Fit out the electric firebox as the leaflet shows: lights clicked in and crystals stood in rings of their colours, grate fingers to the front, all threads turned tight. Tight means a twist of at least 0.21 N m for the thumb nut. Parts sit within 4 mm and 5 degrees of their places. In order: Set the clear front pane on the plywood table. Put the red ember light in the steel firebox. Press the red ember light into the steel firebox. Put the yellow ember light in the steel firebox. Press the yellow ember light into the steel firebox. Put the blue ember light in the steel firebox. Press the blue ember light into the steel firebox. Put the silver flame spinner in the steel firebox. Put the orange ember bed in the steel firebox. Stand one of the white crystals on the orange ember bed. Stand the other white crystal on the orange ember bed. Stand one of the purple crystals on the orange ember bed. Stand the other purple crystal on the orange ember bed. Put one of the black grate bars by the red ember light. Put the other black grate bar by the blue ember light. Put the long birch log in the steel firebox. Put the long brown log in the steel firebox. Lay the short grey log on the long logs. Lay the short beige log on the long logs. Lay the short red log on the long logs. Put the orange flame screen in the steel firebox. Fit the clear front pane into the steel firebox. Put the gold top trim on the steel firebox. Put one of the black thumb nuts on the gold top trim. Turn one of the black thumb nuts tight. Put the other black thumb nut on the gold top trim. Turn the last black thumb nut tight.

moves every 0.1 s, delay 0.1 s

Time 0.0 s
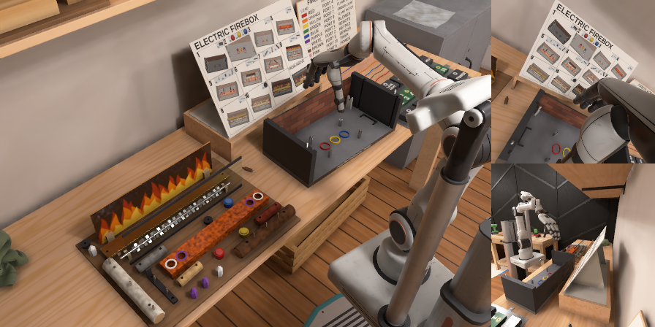C543 R562721566500600500446500584136t521485675i530648677m506649678r482650673l460647646e623669446

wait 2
Ri501500500m501500500r500485502l500497502
Ri503500500m502500500r501441491l502469509
Rm503500500r502416458l509424494
Ri503501500r503429424l511413454
Rr501467433l506445432
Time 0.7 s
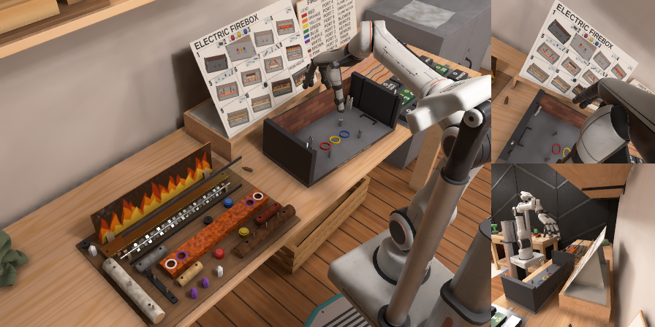C543 R562721566500600500446500584136t521485675i533648677m508649678r484573647l466589650e623669446

Rr501494465l502484452
R500500500r501500492l499503479
Ri500499500r501501498l501501494
R497491497t500506502i500494501m500494500l501501495
R492478494t500511502i500489501m500488500
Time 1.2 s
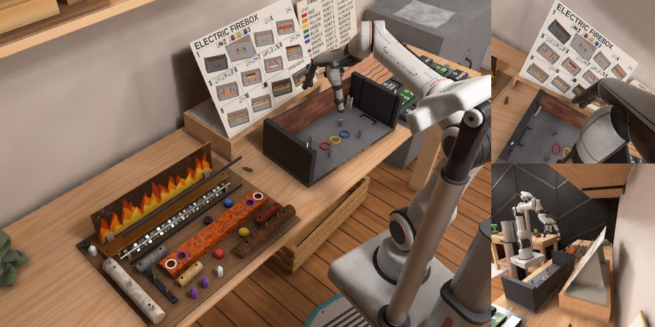C543 R562721566501600500446500584136t521484675i534645678m509649678r486557595l469555586e623669446

R479477486500499500500t500511501i500493499m500488500
R465487477500498500500t500511500m500488500
R456499472501497500500t500509499i500494498m500488500
R454506471501497501500t500511500i500489500m500488500
R454511471500497501500t500512500i500488500m500488500
